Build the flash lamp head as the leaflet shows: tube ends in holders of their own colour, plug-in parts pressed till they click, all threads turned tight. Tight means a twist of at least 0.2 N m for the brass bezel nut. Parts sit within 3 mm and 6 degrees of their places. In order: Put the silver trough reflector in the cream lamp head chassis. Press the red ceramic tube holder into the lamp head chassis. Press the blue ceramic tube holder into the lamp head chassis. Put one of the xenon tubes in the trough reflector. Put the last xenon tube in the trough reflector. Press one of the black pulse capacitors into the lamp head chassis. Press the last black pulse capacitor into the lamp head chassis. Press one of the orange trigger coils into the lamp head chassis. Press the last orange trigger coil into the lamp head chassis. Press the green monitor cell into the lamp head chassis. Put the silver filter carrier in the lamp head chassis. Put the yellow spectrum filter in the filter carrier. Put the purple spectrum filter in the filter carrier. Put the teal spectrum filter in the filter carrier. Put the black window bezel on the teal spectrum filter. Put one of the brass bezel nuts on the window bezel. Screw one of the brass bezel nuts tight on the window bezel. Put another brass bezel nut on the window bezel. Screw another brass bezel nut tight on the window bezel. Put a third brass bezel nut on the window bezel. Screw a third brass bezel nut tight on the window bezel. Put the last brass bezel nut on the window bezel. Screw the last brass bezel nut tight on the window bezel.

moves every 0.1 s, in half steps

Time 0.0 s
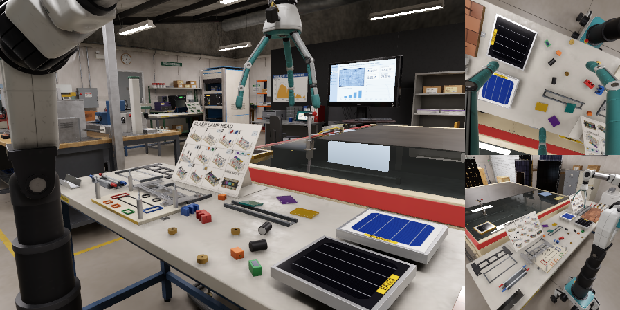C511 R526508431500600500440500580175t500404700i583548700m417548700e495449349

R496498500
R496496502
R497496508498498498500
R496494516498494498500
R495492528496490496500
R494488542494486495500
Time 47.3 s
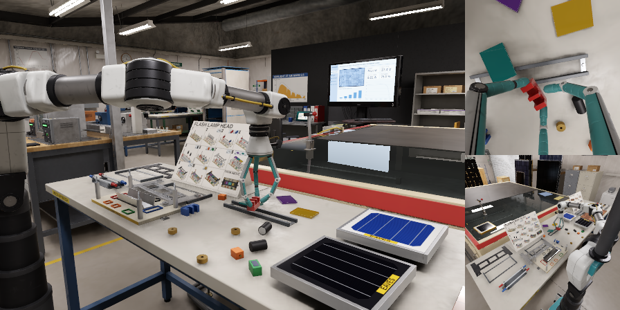C511 R518584486500600500510500400041t500465699i508504693m470520700e453497425

hold
hold
hold
hold
R492480501500498500500
R483462506500492500500
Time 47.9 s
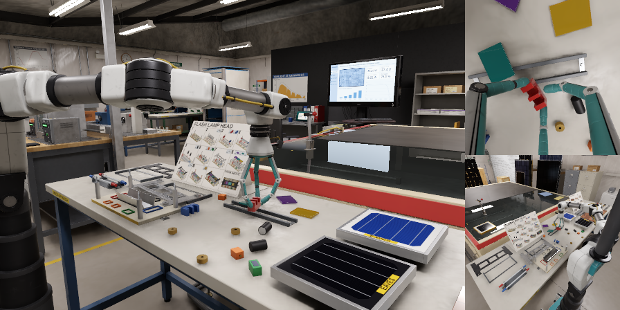C511 R518584485500600500510500400041t500465699i508504693m470520700e453497425

R460446516500478500500
R433438530500462500500
R401440542500444500500
R380444550500432500500
R368452557500422500500
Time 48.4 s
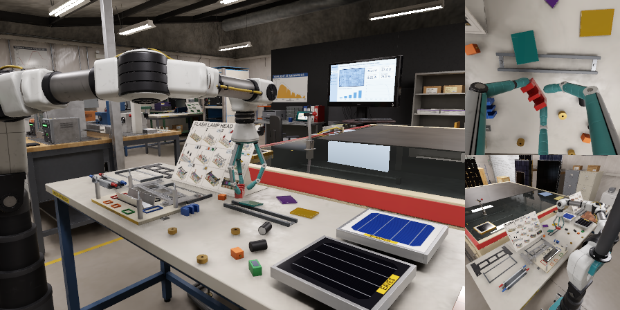C511 R505573491501600500536500407041t500465699i508504693m470520700e451492420

R362458559500420502500
R359462562500418502500e495482491
R357466560500416502500
R357470560500416502500
R357472560500416502500
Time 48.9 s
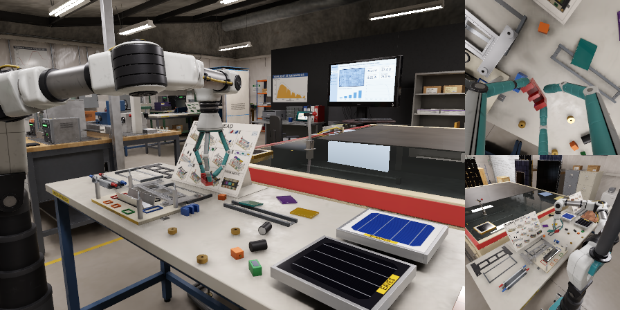C511 R478566503501600500581499441041t500465699i508504693m470520700e450489418

R357476562500416502500
R357478562500416502500e509484533
R355480562500416502500
R355482562500416502500
R355484562500416500500
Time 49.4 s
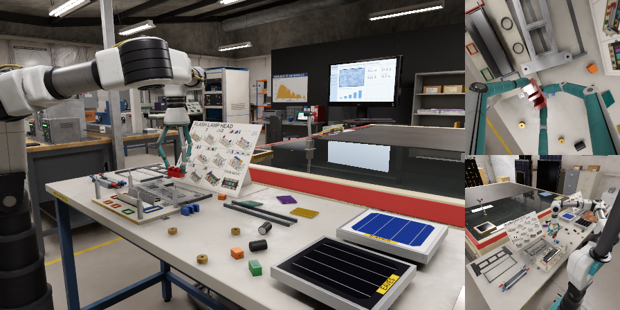C511 R450562515500600500600500495041t500465699i508504693m469520700e452485427

R355488562500416500500
R355490562500414500500e512488584
R355494562500414502500e509486595
R355500562500414502500e506488603
R355506562500416502500e501494615
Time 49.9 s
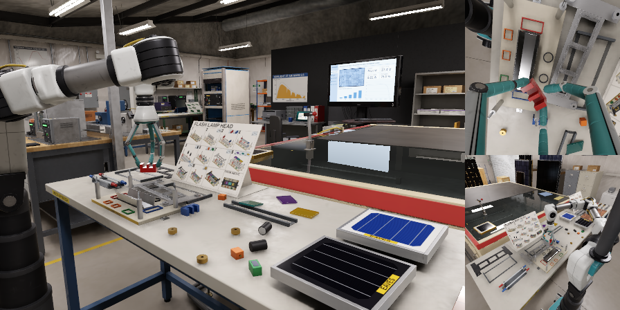C511 R421561527501600500585499552041t500465699i508504693m469520700e454482446

R357516562500416500500e496502624
R359526560500418500500e489508630
R372544556500424500500e486518623
R387560547500434500500e481528615
R414578536500450500500e485540589
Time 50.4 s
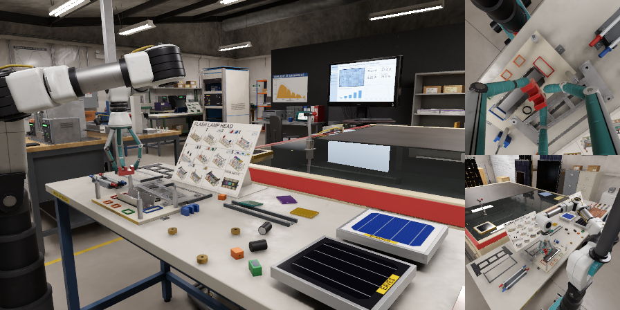C511 R395568539501600500546500589041t500465699i508504693m469520700e452483473

R441590524500466500500
R467584513
R483568504502492502500
R492542501
hold
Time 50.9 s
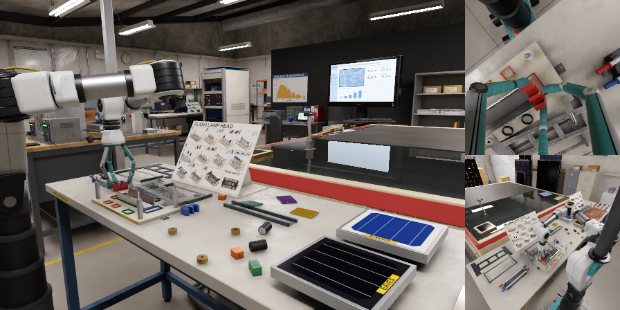C511 R387583542500600500532500595041t500465699i508504693m469520700e450492482

hold
hold
R498498500
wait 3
R498498500
hold
hold
R496504500498494498500
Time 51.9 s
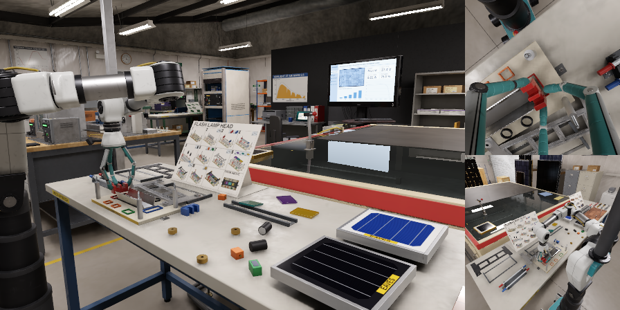C511 R388584542500600501532499595041t500465699i508504693m469520700e450492482

R494510501498490496500
R494512501496488496500
R494510501
R496510502
R496512500500498500500
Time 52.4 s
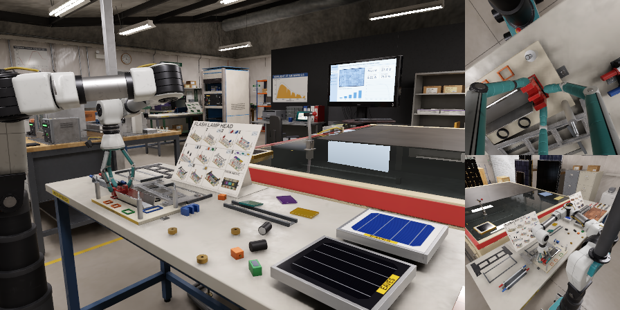C511 R387587542502600499526500597041t500465699i508504693m469520700e450493484

R496512502500498500500
R498512500
R498508502
hold
hold
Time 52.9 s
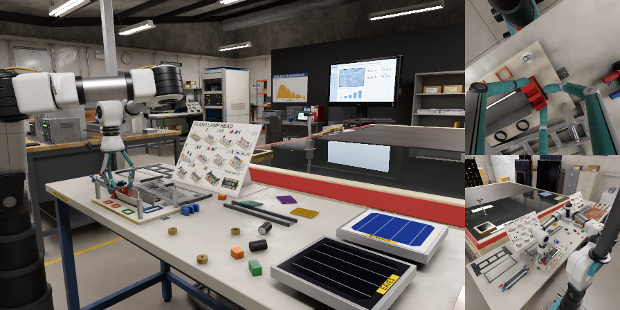C511 R387588542502600499525500597041t500465699i508504693m470520700e449494485

hold
R500494498
R500486498
R500484498
R498486500
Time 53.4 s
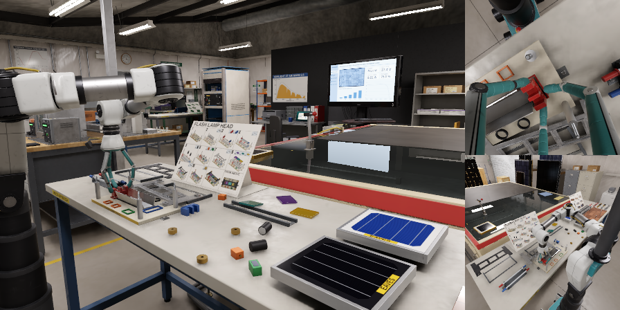C511 R387587542502600499525500597041t500465699i508504693m469520700e450494484

hold
R496494502
hold
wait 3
R496500502
R496504502
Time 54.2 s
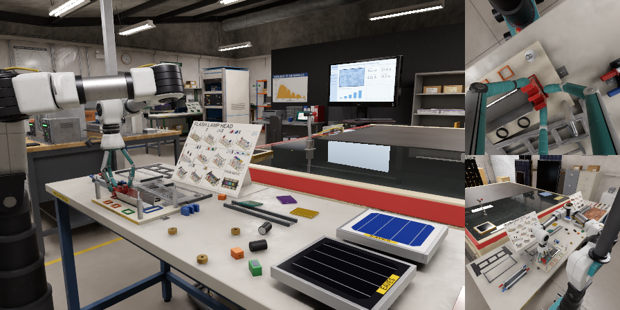C511 R387586542502600499525500597041t500465699i508504693m469520700e450493484

R496510502
R496512500
R496512500
R498508500
R498504500
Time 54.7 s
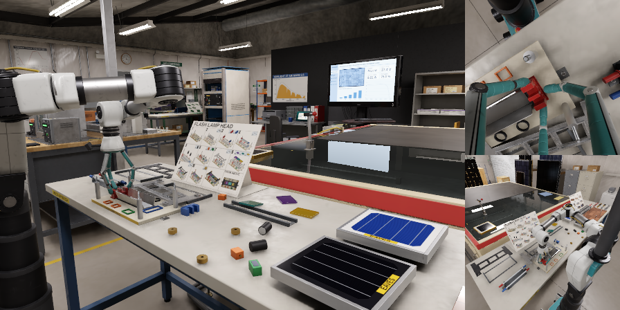C511 R387588542502600499525500597041t500465699i508504693m469520700e450495485

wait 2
R498504500
R498510500
R498516500
R498520500
R498520500
